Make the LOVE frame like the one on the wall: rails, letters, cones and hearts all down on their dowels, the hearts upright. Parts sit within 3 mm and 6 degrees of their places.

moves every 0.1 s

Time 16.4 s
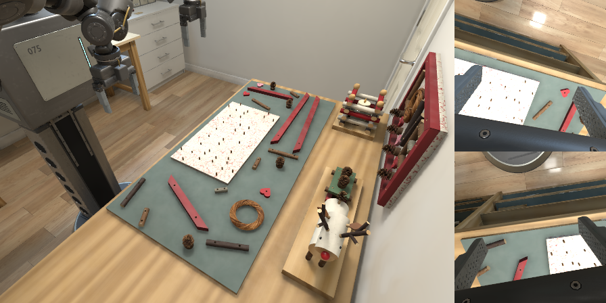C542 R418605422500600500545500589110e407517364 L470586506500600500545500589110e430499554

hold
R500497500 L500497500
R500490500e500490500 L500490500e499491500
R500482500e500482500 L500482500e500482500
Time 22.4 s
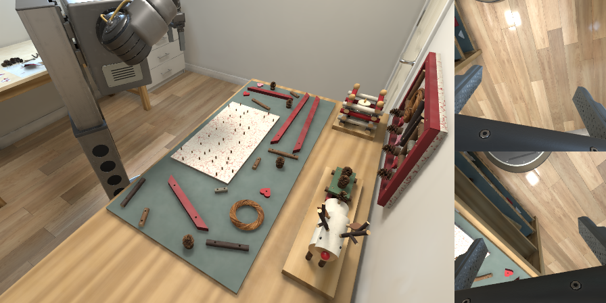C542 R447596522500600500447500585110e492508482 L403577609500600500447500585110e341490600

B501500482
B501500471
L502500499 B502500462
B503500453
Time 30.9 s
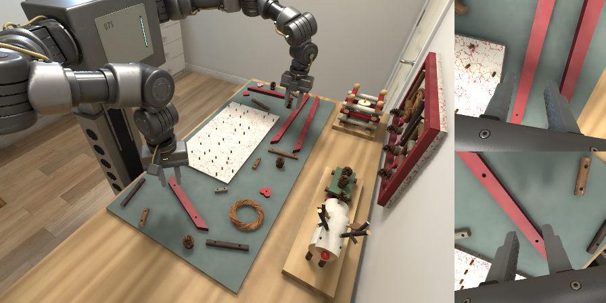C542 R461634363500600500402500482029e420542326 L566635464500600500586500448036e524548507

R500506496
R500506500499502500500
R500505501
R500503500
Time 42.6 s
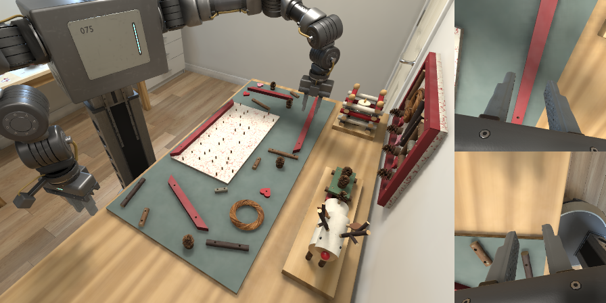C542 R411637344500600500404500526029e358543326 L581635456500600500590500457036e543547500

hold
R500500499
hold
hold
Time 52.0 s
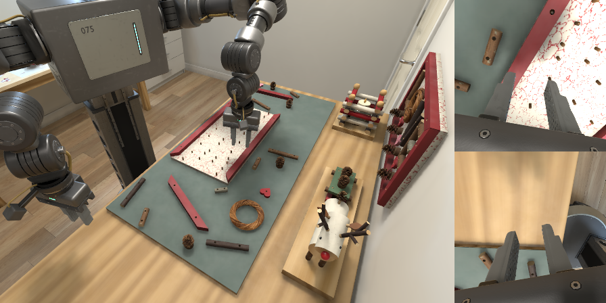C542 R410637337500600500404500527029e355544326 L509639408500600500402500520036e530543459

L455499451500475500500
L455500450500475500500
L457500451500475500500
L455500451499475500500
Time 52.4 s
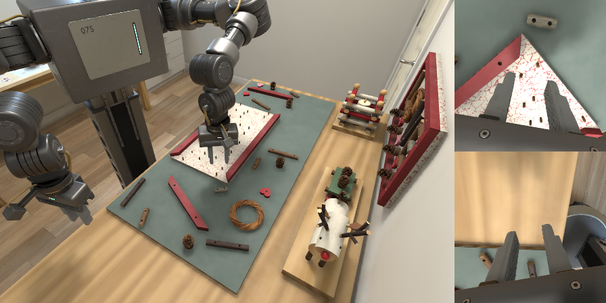C542 R410637337500600500404500527029e355544326 L492639388500600501401500485036e515547439

L455500451499475500500e448503458
L457500453500477500500e445501462
L463499458500479499500e447504468
L469499466499483500500
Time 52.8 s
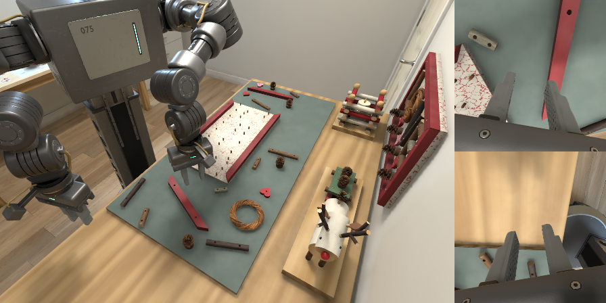C542 R410637337500600500404500527029e355544326 L474639369500600501411500453036e493549423

L481500479499489500500
L491500489499494500500
L498500496
hold
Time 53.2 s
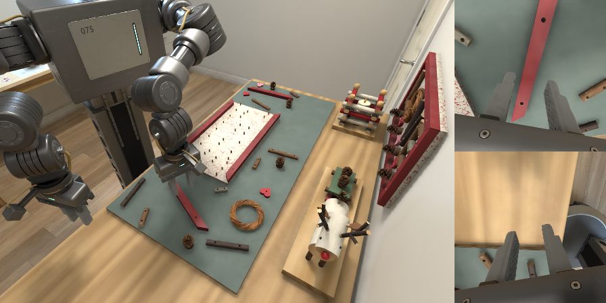C542 R410637337500600500404500527029e355544326 L469639363500600500417500444036e484551419

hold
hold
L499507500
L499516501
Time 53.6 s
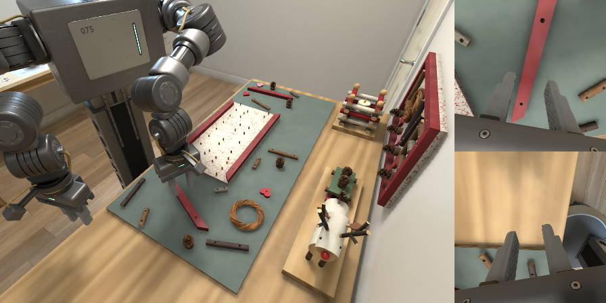C542 R410637337500600500404500527029e355544326 L469640363500600500417500444036e484552419

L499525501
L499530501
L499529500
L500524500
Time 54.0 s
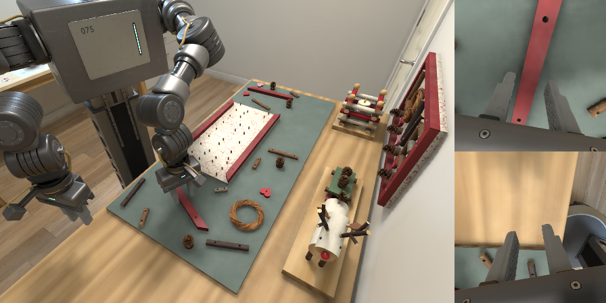C542 R410637337500600500404500527029e355544326 L468651363500600500417500444036e483559418

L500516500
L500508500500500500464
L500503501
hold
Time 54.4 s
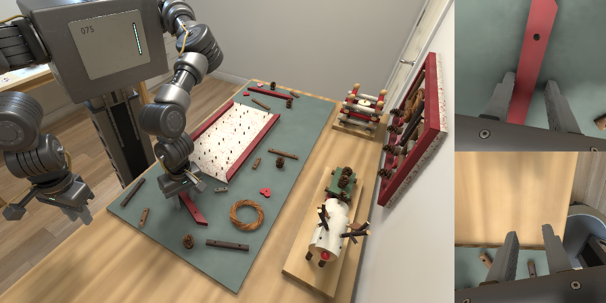C542 R410637337500600500404500527029e355544326 L468656363500600500417500444034e482563418

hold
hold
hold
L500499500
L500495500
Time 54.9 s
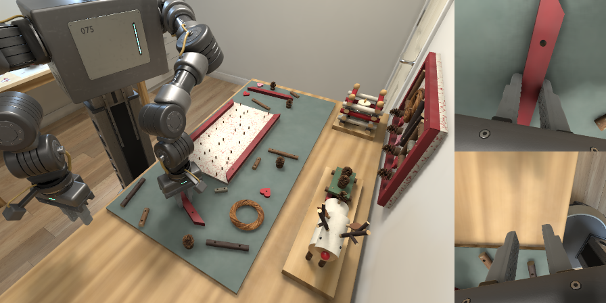C542 R410637337500600500404500527029e355544326 L468656363500600500417500444021e483563418

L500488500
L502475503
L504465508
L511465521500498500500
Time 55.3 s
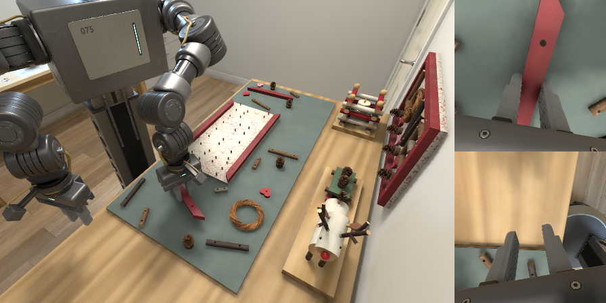C542 R410637337500600500404500527029e355544326 L469647364500600500417500444021e486556420

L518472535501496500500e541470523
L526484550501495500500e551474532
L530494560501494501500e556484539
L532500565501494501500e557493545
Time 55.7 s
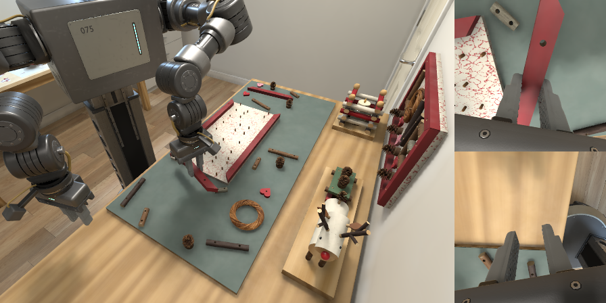C542 R410637337500600500404500527029e355544326 L476639379501600500420501440021e505547432

L533500565501494500500e553495548
L533500565501494500500e547496550
L533500566501493500500e543497553
L533501567501493500500e541498558
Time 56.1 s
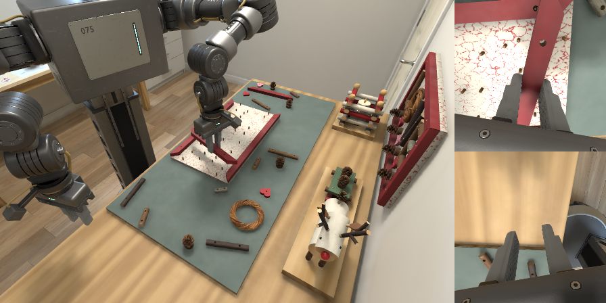C542 R410637337500600500404500527029e355544326 L491639408500600500426500432021e525545452

L533501566501493500500e536501559
L533501566501493500500e533502564
L532501565500494500500e527500567
L533500566500494500500
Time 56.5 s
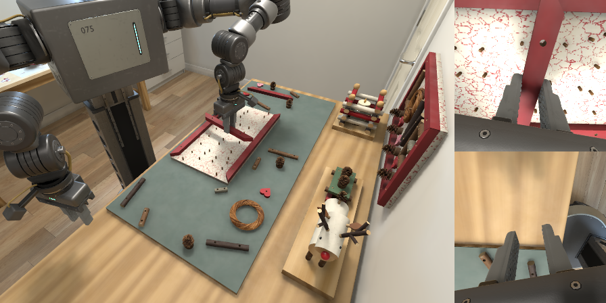C542 R410637337500600500404500527029e355544326 L504640434501600500433500426021e538545477

L532500565501493500500
L532500565501493500500
L532500565501494500500
L532500564500494500500e497507584
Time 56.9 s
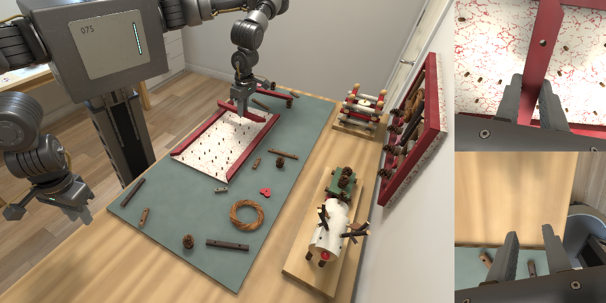C542 R410637337500600500404500527029e355544326 L518639461500600500440500420021e544548510

L532500562500494500500e489508580
L527500554500494500500
L522501545501495500500
L515509528
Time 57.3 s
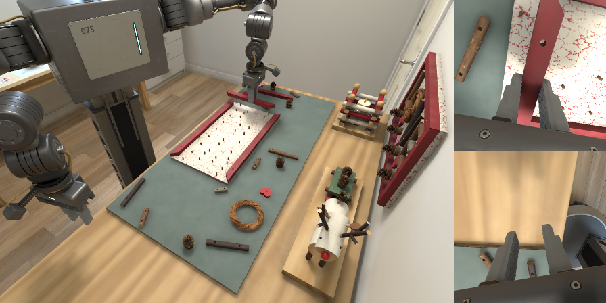C542 R410637337500600500404500527029e355544326 L529640483500600499447499415021e538552540

L508517514501499500500
L503520504
L501516501
L500509500
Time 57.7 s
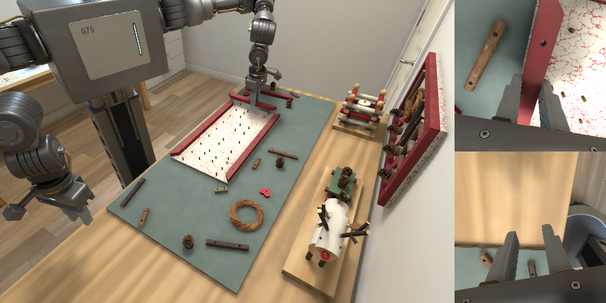C542 R410637337500600500404500527029e355544326 L531647487500600501447500415021e538556542

hold
hold
hold
hold
hold
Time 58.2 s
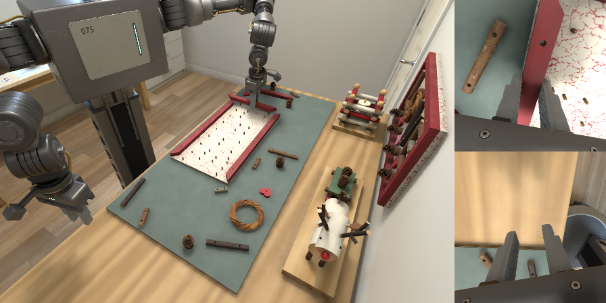C542 R410637337500600500404500527029e355544326 L531648487500600500447500415021e538556542

L500494500
L500487500
L501476499
L503470498500499499500
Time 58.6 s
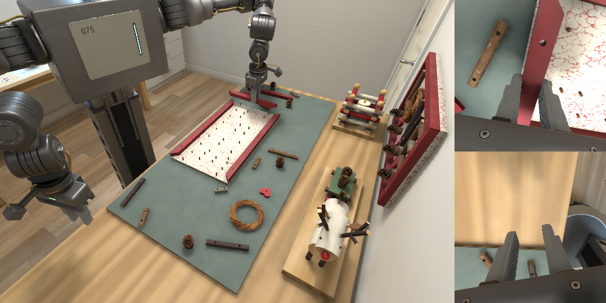C542 R410637337500600500404500527029e355544326 L531643487500600500447500415021e537555543

L508477495
L510493494
R500500500 L510513494
L507527497
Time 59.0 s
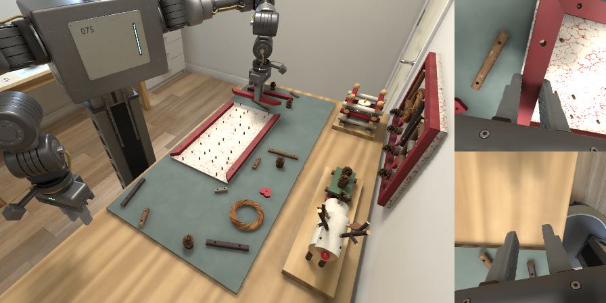C542 R410637337500600500404500527029e355544326 L534639485501600500448501415021e538553542

L503528499
L501519500499500500500
L499509500
hold
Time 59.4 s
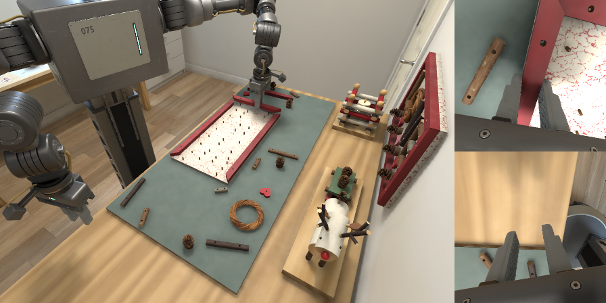C542 R410637337500600500404500527029e355544326 L535647485500600500448500414021e538556540

hold
L500500500
hold
L500501500
L500502501
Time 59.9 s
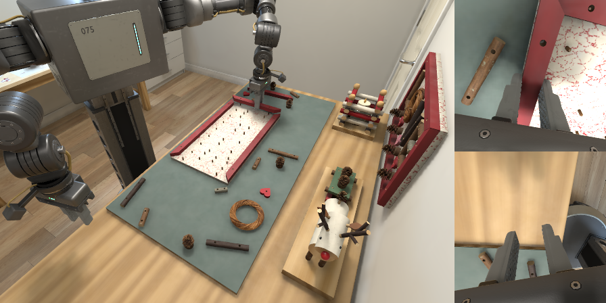C542 R410637337500600500404500527029e355544326 L535648485500600500448500414021e538556540

L501504501
L500505500
L500505499
L500505499
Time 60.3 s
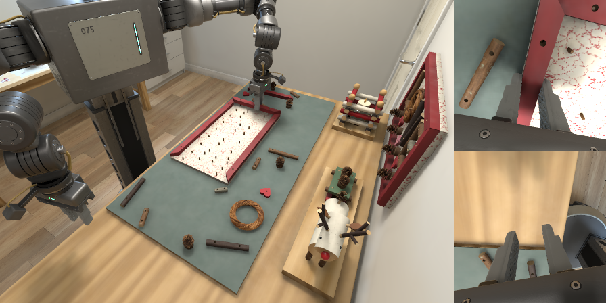C542 R410637337500600500404500527029e355544326 L535650485500600500448500415021e539557540

L500505500
L500506500
L500506500
L500505500
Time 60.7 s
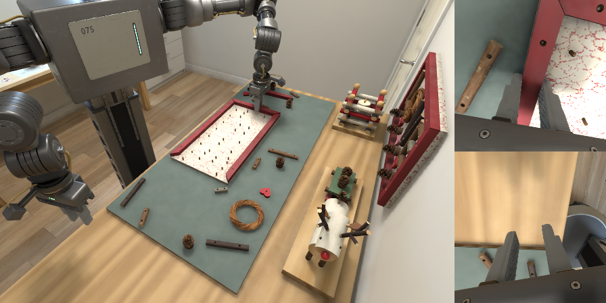C542 R410637337500600500404500527029e355544326 L535652485500600500448500414021e539558539

L500504500
hold
L500501500500500500500
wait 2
L500501500500500500510
L500501500500500500507
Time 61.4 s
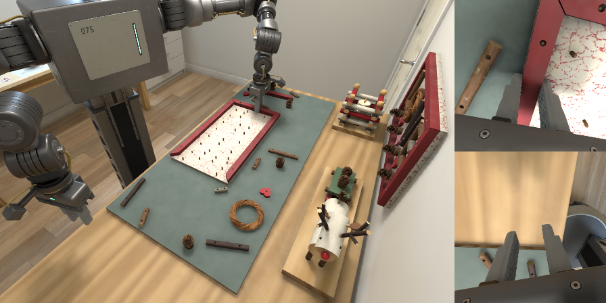C542 R410637337500600500404500527029e355544326 L535653485500600500448500415021e539558539

hold
hold
L500496500
L500491500
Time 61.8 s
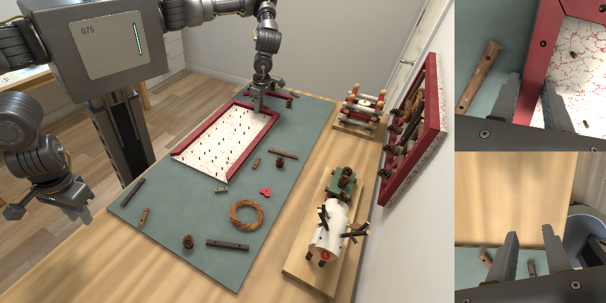C542 R410637337500600500404500527029e355544326 L535653484500600500448500415028e539558539

L502481501
L506471502500501500500
L518469504500503500508e496487510
L535476508500506500500
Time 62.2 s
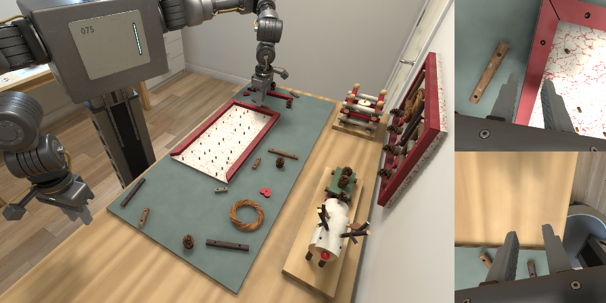C542 R410637337500600500404500527029e355544326 L538643485500600500447500415028e538555542

L548487511500508500500
L552496512501508500500
L545499511501507500500
L529500507500505500500
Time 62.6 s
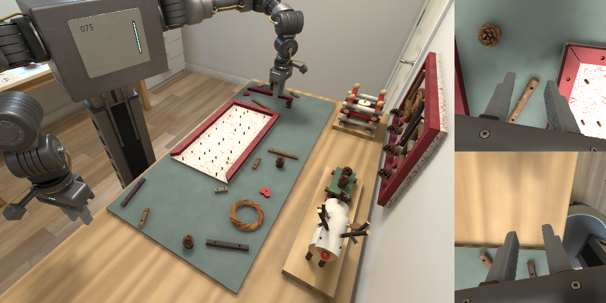C542 R410637337500600500404500527029e355544326 L556640489500600500439500421036e537554543

L513499503
L504499501500501499500
hold
hold
